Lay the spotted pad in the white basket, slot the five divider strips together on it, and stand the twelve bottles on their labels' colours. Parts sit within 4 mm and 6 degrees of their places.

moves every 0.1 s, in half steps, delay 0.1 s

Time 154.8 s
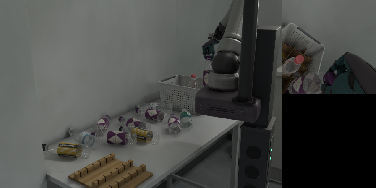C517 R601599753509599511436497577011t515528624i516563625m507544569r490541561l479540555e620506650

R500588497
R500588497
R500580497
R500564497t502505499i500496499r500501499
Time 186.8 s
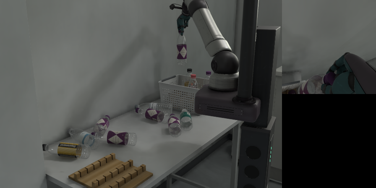C517 R562561786500600502480498598010t515528625i515563625m506544568r490541561l479540555e569519670

hold
hold
hold
R500496493
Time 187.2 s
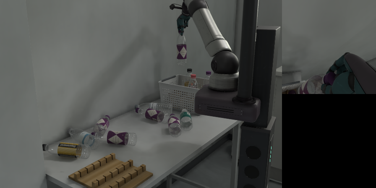C517 R562561786500600502480498598010t515528625i515563625m506544568r490541561l479540555e569519670

hold
hold
hold
R500498497
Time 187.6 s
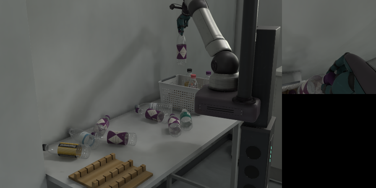C517 R562560785499600502480498598010t515528625i515563625m506544568r490541561l479540555e569518670

hold
hold
R499524494499500504500
R499554494497500508500
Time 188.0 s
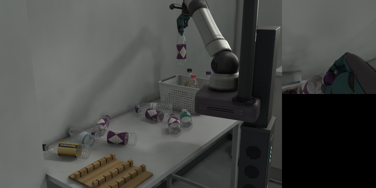C517 R562561785500600502480498598010t515528625i515563625m506544568r490541561l479540555e569518670

R499590494
R500610497
R501624496
R500626497
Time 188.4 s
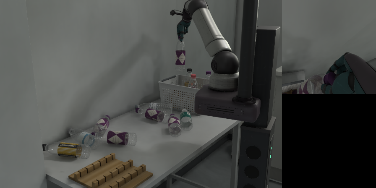C517 R561573785496600501480498598010t515528625i515563625m506544568r490541561l479540555e568519670

R501618496
R502606497
R502592497
R502582497
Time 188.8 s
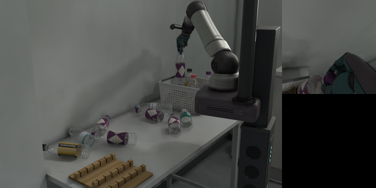C517 R561593785496600501480499598010t515528625i515563625m506544568r490541561l479540555e568522672

R500584497e493528520
R501588496
R500588497
R501580496
